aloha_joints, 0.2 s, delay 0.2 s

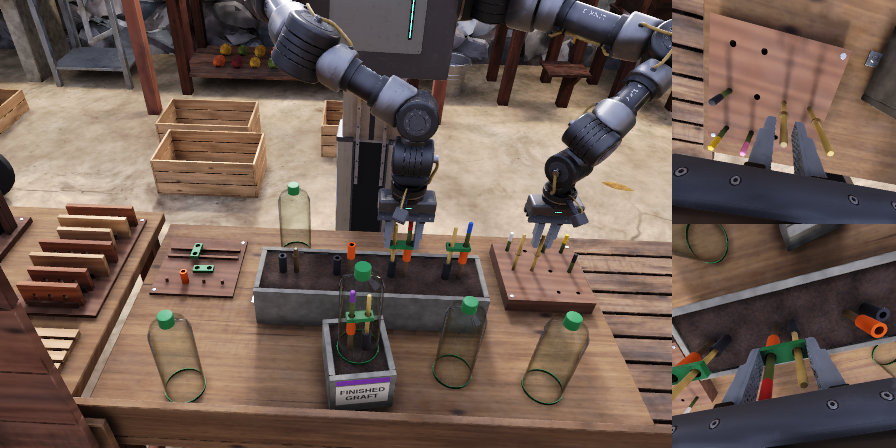R joints 91 -18 -117 67 -65 11 -6, 494 93 981, 0 0 -100, 6 -100 0, 49. L joints 83 63 -121 114 -56 -17 -39, 370 423 911, 0 0 -100, 7 -100 0, 20. Torso joints 881. Base. Camera 1316 35 1689, -77 -8 -63, -11 99 2
[1.445, 1.098, -2.114, 1.991, -0.981, -0.302, -0.686, 0.18, 1.580, -0.319, -2.037, 1.168, -1.138, 0.185, -0.107, 0.44, 0.881, 0.000, 0.000, 0.000]

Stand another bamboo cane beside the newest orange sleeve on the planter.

[1.444, 1.099, -2.115, 1.992, -0.980, -0.303, -0.686, 0.04, 1.579, -0.318, -2.036, 1.170, -1.138, 0.184, -0.106, 0.54, 0.881, 0.000, 0.000, 0.000]
